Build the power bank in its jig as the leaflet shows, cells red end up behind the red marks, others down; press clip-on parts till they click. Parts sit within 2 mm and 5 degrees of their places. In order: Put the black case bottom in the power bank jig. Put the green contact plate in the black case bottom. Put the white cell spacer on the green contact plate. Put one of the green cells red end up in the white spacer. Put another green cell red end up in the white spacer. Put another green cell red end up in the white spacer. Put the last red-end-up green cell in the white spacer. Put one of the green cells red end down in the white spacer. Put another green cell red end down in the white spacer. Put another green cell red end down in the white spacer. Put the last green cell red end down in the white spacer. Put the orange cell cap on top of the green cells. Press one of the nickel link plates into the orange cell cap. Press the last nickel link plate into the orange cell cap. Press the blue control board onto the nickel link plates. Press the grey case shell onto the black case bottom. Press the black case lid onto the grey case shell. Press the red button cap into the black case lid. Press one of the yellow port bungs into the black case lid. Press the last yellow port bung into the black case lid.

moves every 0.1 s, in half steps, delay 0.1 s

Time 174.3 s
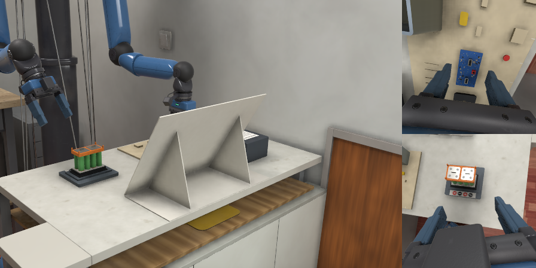C518 R395599578548584475453500412094e322564657 L489631646500600500430500571065e426564694

L504532502
L500520500
hold
hold
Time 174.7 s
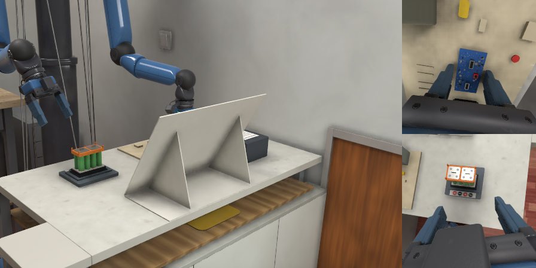C518 R395599578548584475453500412094e322564657 L490637646500600500430500571056e427564694

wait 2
L500500500500500500460
L500500500500500500460
L500500500500500500460
L500500500500500500460
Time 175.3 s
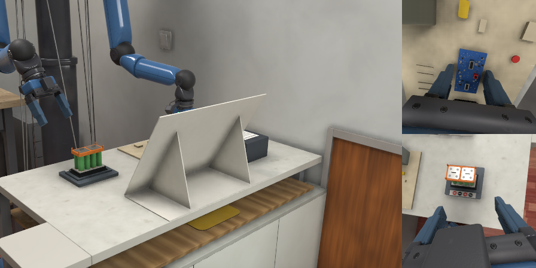C518 R395599578548584475453500412094e322564657 L490637646500600500430500571046e427564694

L500500500500500500490
L500500500500500500490
L500500500500500500490
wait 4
L498480498
L491462491
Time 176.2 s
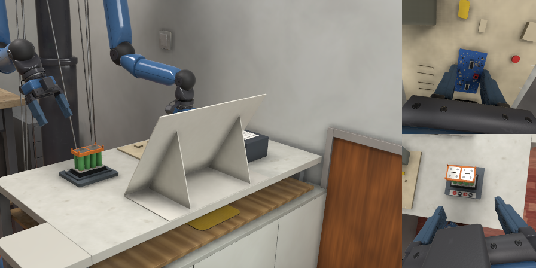C518 R395599578548584475453500412094e322564657 L490636646500600500430500571044e427564694

L463458467
L433460438
L417466422
L409474418
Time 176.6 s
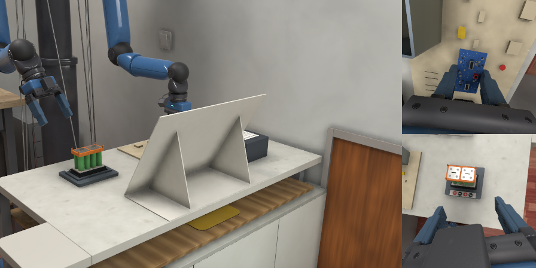C518 R395599578548584475453500412094e322564657 L480627637501600500430500571044e424564694

L411474416
L415468412
L422468407
L424468403
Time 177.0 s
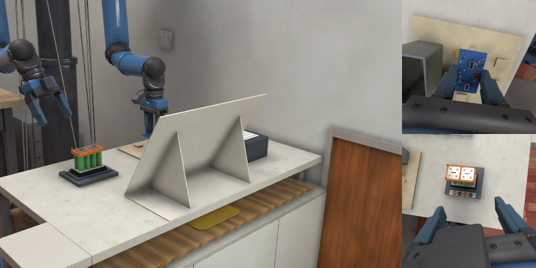C518 R395599578548584475453500412094e322564657 L460621618501600500430500571044e424563687

L427470399
L427476399
L425478399
L422480401
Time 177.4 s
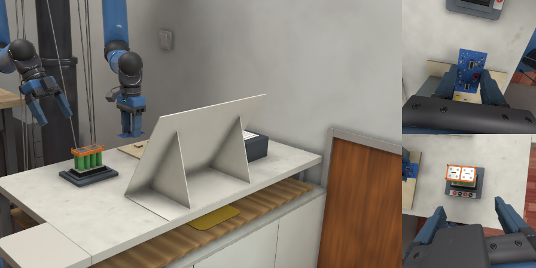C518 R395599578548584475453500412094e322564657 L444615596500600501430500571044e424559671

L420482407
L419486415498498500500
L426496429
L439504446
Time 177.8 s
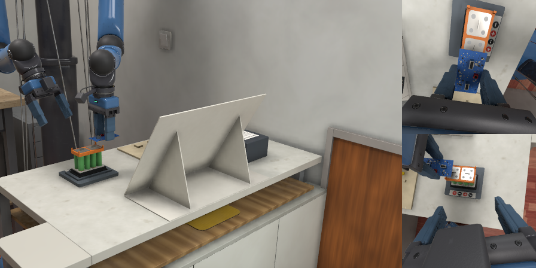C518 R395599578548584475453500412094e322564657 L426612576500600500429500571044e420551654

L461514468
L483518486
L496514498
L500508500
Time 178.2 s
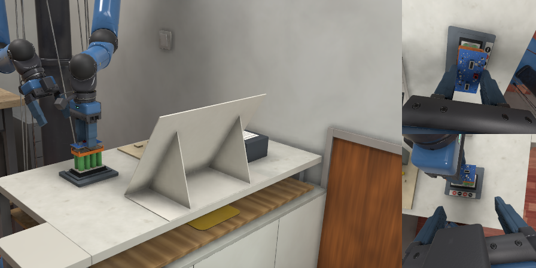C518 R395599578548584475453500412094e322564657 L419615570500600500429500571044e418548649

hold
hold
hold
L504500500502500500500
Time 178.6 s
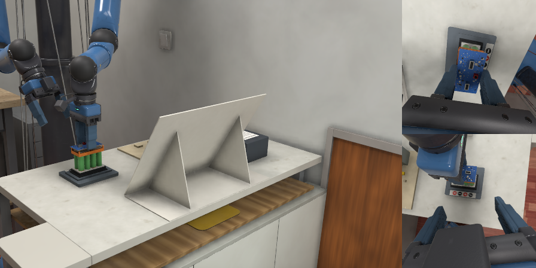C518 R395599578548584475453500412094e322564657 L419616570500600500429500571044e418548649

L508504501
L506506501
L502508500500502500500
L500508502
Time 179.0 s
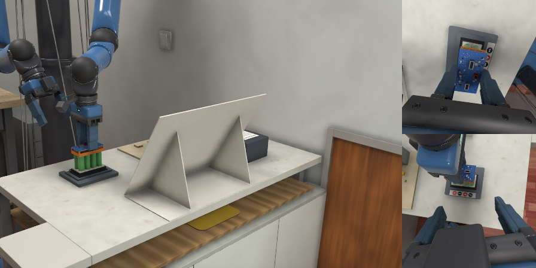C518 R395599578548584475453500412094e322564657 L420617569500600500429500571044e418548648

L500508502
hold
hold
L500506502500500500514
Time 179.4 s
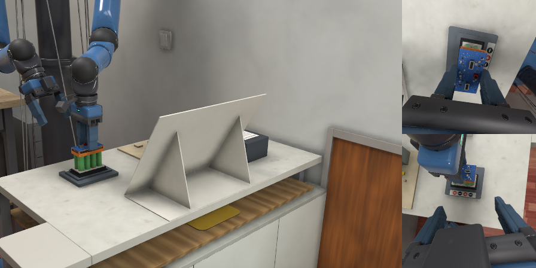C518 R395599578548584475453500412094e322564657 L420617569500600500430500571044e418548648

L500504502500500500510
hold
hold
L500500500
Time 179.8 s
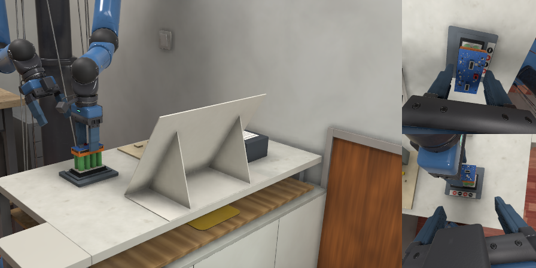C518 R395599578548584475453500412094e322564657 L420617570500600500430500571054e418548649

hold
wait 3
L500498500
hold
hold
